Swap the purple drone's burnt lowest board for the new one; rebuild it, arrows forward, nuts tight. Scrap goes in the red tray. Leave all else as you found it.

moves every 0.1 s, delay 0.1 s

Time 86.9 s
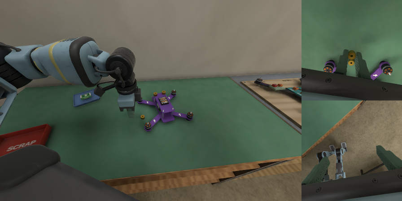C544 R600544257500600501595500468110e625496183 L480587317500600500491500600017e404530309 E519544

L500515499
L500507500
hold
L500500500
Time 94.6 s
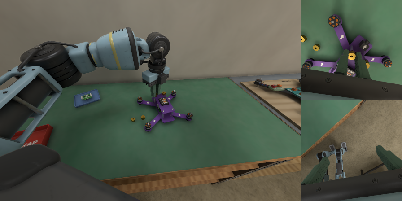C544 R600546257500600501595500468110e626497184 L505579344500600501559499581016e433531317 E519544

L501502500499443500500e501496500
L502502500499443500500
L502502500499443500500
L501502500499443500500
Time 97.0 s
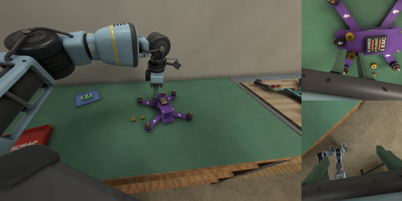C544 R600546257500600501595500468110e625497184 L505579344500600500499500400025e434523315 E519544

L500500500500504500500
L500500500500524500500e500500500
L500500500500546500500
L500500500500557500500
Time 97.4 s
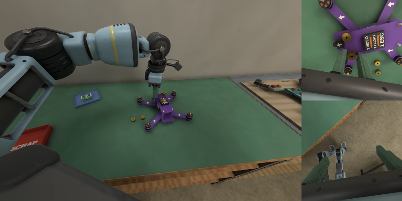C544 R600546257500600501595500468110e625497184 L505579344500600500465500406025e434524315 E519544

L499501500500559500500
L499500500500559499500
L500500500500558499500e498502500
L500500500500559500500
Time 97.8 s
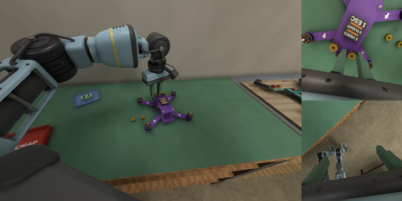C544 R600546257500600501595500468110e625497184 L505579344500600500406500467025e433526316 E519544

L501500500501559500500
L501500500500559499500
L500500500500559499500
L499500500500559500500
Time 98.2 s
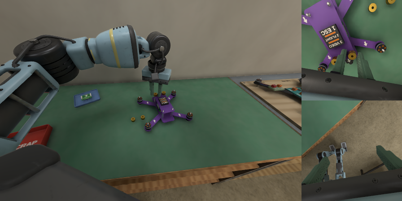C544 R600545257500600501595500468110e625497184 L505579344500600500414501552025e433528316 E519544

L500500500501559500500e499502500
L501500500501559499500
L500500500500559499500
L499501500500559500500
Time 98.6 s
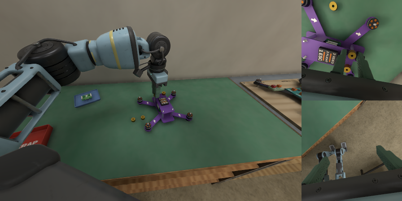C544 R600546257500600501595500468110e625497184 L505579344500600500485500599025e433530316 E519544

L500500500500559500500
L500500500500558500500e500501500
L500500500500559499500
L500500500500559499500
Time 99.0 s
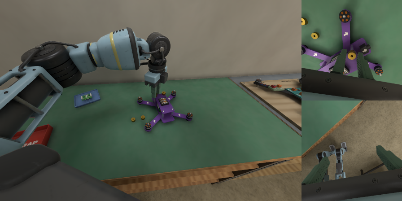C544 R600546257500600501595500468110e625497184 L505579344500600500567500574025e433531317 E519544

L500500500500559500500
L500500500500559500500
L500500500500558500500e501499500
L500500500500558499500
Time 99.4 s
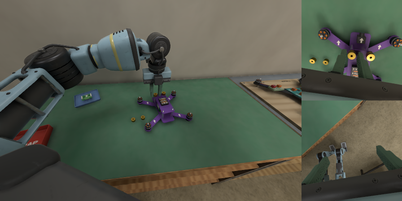C544 R600546257500600501595500468110e625497184 L505579344500600500600500497025e434533317 E519544

L500499500501559499500
L500500500501559500500
L500500500500555500500
L500500500500535500500
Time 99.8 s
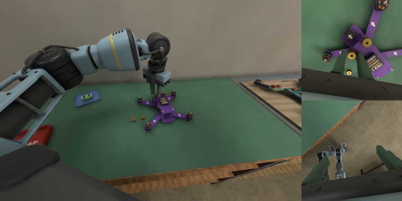C544 R600546257500600501595500468110e625497184 L505579344500600500563500422025e434534317 E519544

hold
hold
L500500500500500500500
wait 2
L500500500500500500489
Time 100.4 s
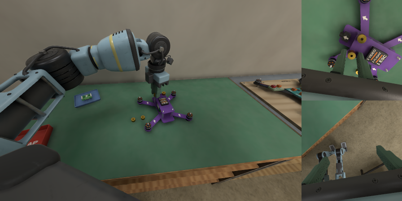C544 R600546257500600501595500468110e625497184 L505579344500600500553500415025e433534317 E519544

hold
hold
hold
L500500500500496500495
L500500500500475500500
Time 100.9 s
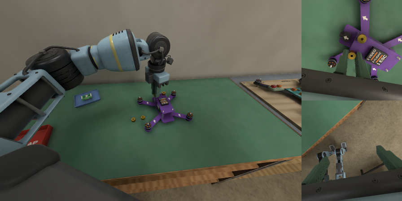C544 R600546257500600501595500468110e625497184 L505579344500600500554500416017e433534317 E519544

L500500500500453500500
L500500500499444500500e501495500
L500500500499442500500
L500500500500441500500
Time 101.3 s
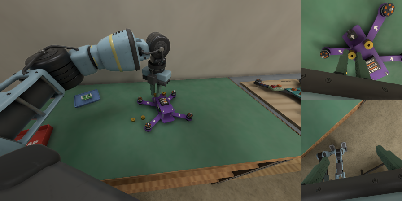C544 R600546257500600501595500468110e625497184 L505579344500600500595500468017e433533317 E519544

L500500500500441501500
L500500500499441501500
L500501500500442500500
L500501500500442501500e500494500
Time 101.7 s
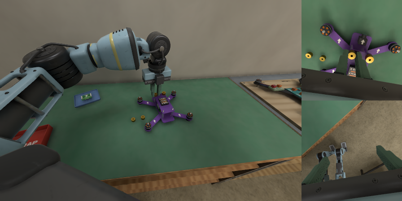C544 R600546257500600501595500468110e625497184 L505579344500600500585500552017e433532317 E519544

L500500500500441501500
L500500500500441500500
L500501500500441500500
L500501500499441500500
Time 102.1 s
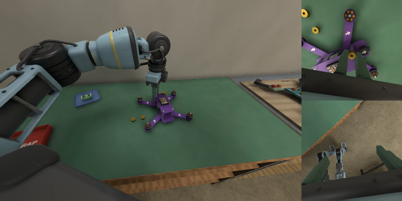C544 R600546257500600501595500468110e625497184 L505579344500600500515500599017e433530316 E519544

L500501500499441501500
L500501500499442501500e502493499
L500501500500441501500
L500501500500441500500
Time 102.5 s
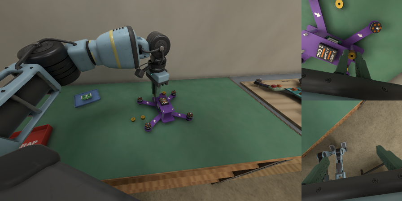C544 R600546257500600501595500468110e625497184 L505579344500600500433500574017e433528316 E519544

L500501500500441500500
L500501500500441501500
L500501500499442501500
L500501500499441500500
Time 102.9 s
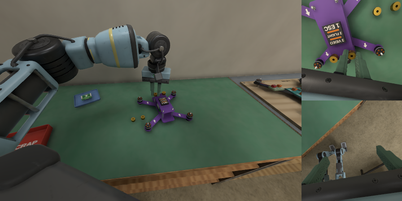C544 R600546257500600501595500468110e625497184 L505579344500600500400500496017e433526316 E519544

L500501500500441500500e500494499
L500501500500441501500
L500501500500441501500
L501501500500441501500
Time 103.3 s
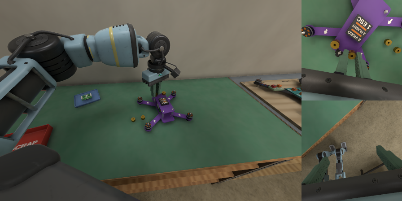C544 R600546257500600501595500468110e625497184 L505579344500600500439500420017e433524315 E519544

L500501500499446500500e501491498
L500501500499466500500
hold
L500501500500498500500
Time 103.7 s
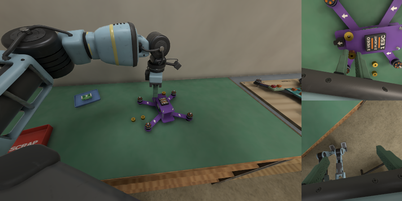C544 R600546257500600501595500468110e625497184 L505579344500600500498500400017e434522315 E519544

hold
hold
L501501500500501500510
L501501500500501500508
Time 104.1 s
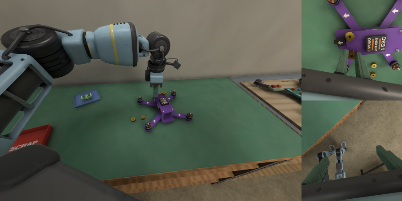C544 R600546257500600501595500468110e625497184 L505579344500600500499500400019e434522315 E519544

L500500500
L499499500500500500500
L500499500500504500500
L500500500500524500500
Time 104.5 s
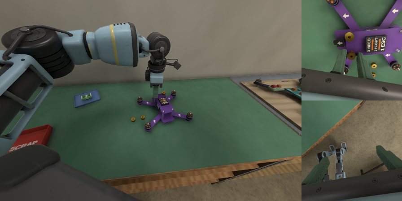C544 R600546257500600501595500468110e625497184 L505579344500600500498500400025e434522315 E519544

L500500500500546500500
L500500500500556499500
L500500500500559499500
L500500500501559500500
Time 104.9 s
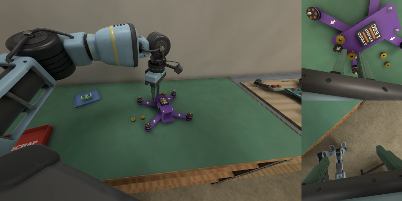C544 R600546257500600501595500468110e625497184 L505579344500600500436500423025e433525315 E519544

L500500501501559500500
L500500500500559500500
L500500500500559499500e501502501
L500500500500559499500
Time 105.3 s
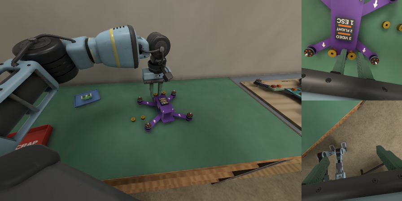C544 R600546257500600501595500468110e625497184 L505579344500600500400500500025e433527316 E519544

L500500500500559499500
L500501500500558500500
L500500500501558500500
L500500500501559499500
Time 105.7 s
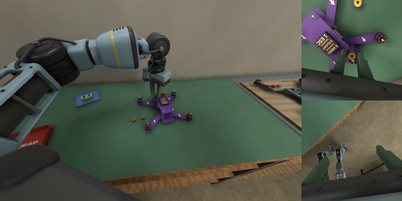C544 R600546257500600501595500468110e625497184 L505579344500600500436500577025e433530316 E519544

L500499500500559499500
L500500500500559500500e501502501
L500500500500559500500
L500500500500559500500
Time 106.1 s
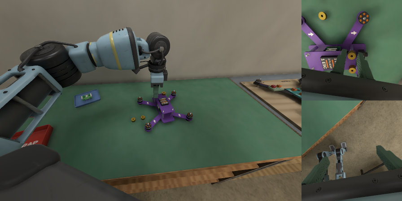C544 R600546257500600501595500468110e625497184 L505579344500600500519500598025e433531317 E519544

L500500500500558499500
L500500500500559499500e499500500
L500500500500559500500
L500500500500559500500
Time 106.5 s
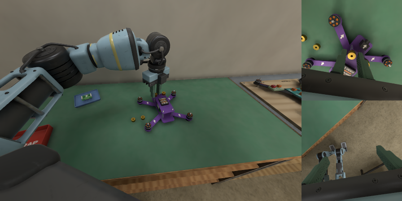C544 R600546257500600501595500468110e626497184 L505579344500600500587500549025e434532317 E519544

L500501500500559500500
L500500500501559499500
L500500500500559499500
L500500500500559500500
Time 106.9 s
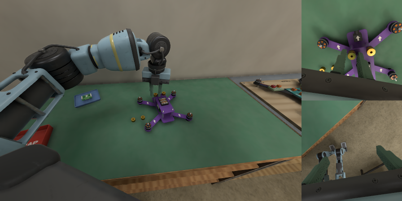C544 R600546257500600501595500468110e625497184 L505579344500600500593500464025e433534317 E519544

L500500500500554500500e501498500
L500500500500534500500
L500499500500512500500
hold
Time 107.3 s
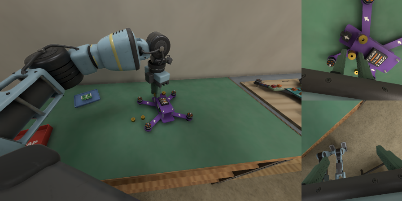C544 R600546257500600501595500468110e625497184 L505579344500600500554500416025e434533317 E519544

hold
L500500500500500500489
hold
hold
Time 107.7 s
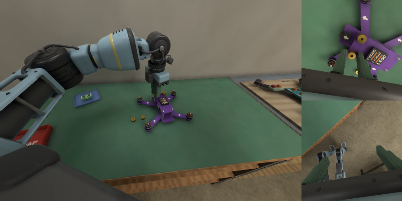C544 R600546257500600501595500468110e625497184 L505579344500600500554500416018e434533317 E519544

hold
L500500500500496500500
L500500500500476500495
L500500500500454500500
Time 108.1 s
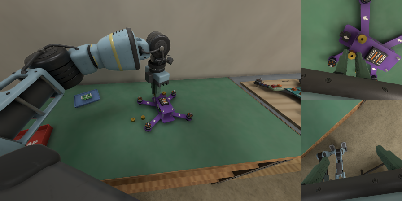C544 R600546257500600501595500468110e625497184 L505579344500600500559500419017e434533317 E519544

L500500500500443500500
L500500500500441501500
L500500500500441501500
L500500500500441501500
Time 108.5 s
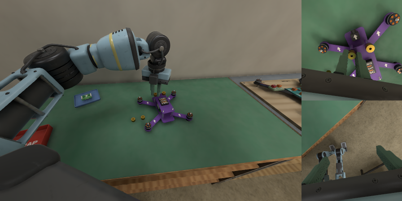C544 R600546257500600501595500468110e625497184 L505579344500600500599500489017e434533317 E519544

L500500500500441500500e501495500
L500500500500441500500
L500500500500442501500
L500500500499442501500
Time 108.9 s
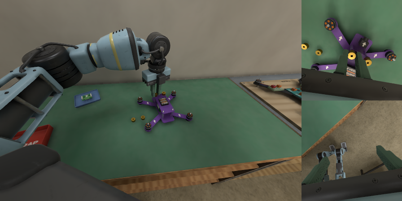C544 R600546257500600501595500468110e626497184 L505579344500600500572500570017e433532317 E519544

L500500500499441500500
L500501500500441500500e499495500
L500501500500441501500
L500501500499441501500
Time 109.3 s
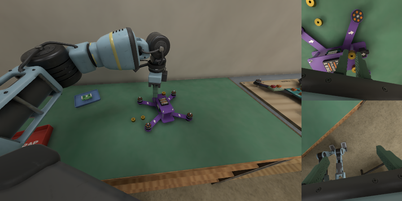C544 R600546257500600501595500468110e626497184 L505579344500600500493500600017e433530317 E519544

L500501500499441501500
L500501500500441500500e500494499
L500501500500441500500
L500501500500442501500
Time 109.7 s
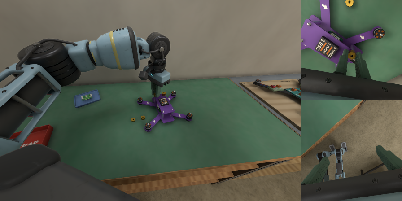C544 R600546257500600501595500468110e625497184 L505578344500600500418500558017e433528316 E519544

L500501500499442501500
L500501500499441500500
L500501500500441501500
L500501500500441501500e500492498
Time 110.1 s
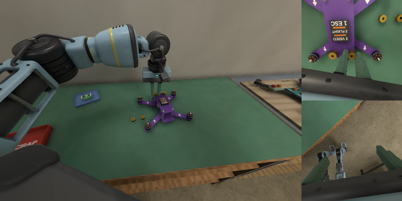C544 R600545257500600501595500468110e625497184 L505578344500600500403500474017e433526316 E519544

L500501500500441501500
L500501500500441501500
L500501500499441500500
L500501500499445500500
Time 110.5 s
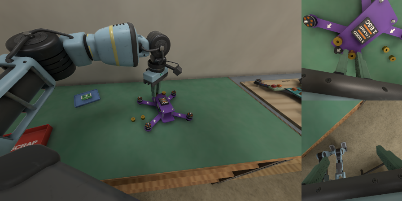C544 R600545257500600501595500468110e625497184 L505578344500600501458501409017e433523315 E519544

L500501500499465500500
hold
hold
hold
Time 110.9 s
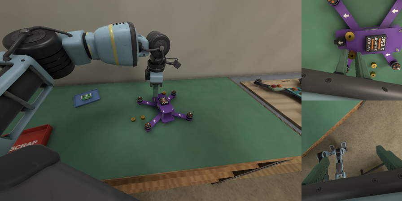C544 R600545257500600501595500468110e625497184 L505578344500600500499500400017e433523315 E519544

L500501500500500501510
L500501500500500501508
hold
hold
